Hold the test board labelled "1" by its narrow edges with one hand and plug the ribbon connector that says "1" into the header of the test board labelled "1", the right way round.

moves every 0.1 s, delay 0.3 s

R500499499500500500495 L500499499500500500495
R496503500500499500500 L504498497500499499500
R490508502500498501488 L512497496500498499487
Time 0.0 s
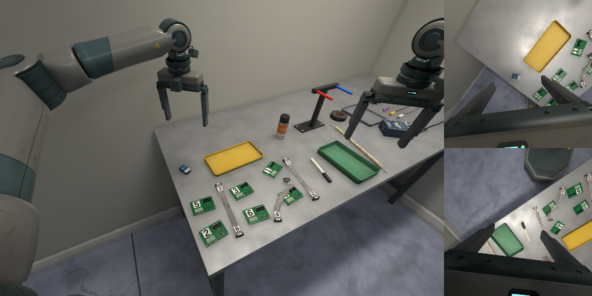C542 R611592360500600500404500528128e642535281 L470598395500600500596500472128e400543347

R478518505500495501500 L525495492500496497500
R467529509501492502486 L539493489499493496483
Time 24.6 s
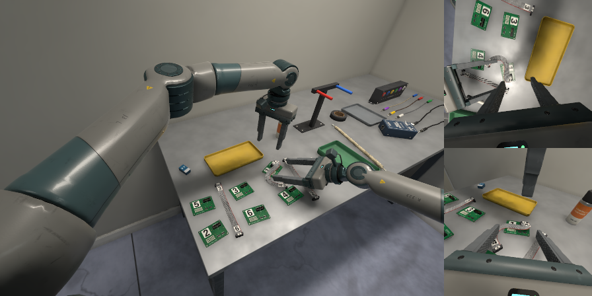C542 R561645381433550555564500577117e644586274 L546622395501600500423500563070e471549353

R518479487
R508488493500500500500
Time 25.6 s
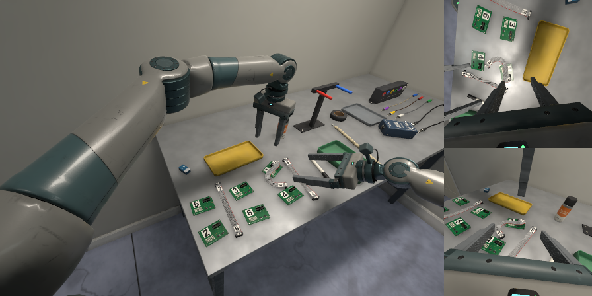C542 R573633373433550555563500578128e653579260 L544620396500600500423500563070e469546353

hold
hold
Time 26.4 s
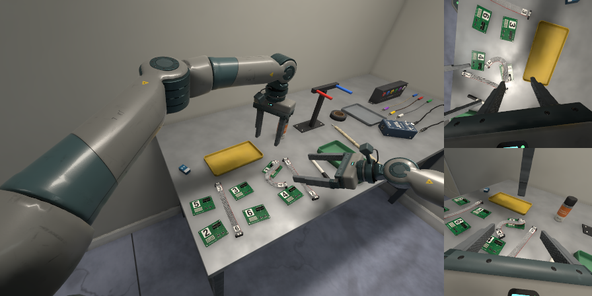C542 R573633373433550555563500578128e653579260 L544620396500600500423500563070e469546353

hold
hold
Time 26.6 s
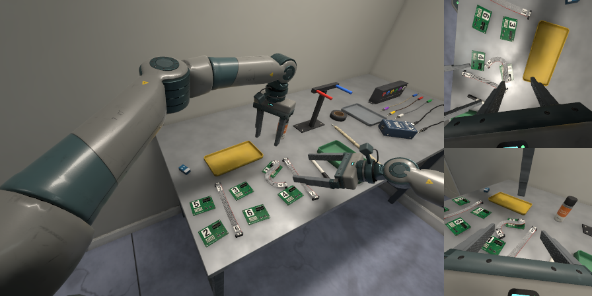C542 R573633373433550555563500578128e653579260 L544620396500600500423500563070e469546353

done
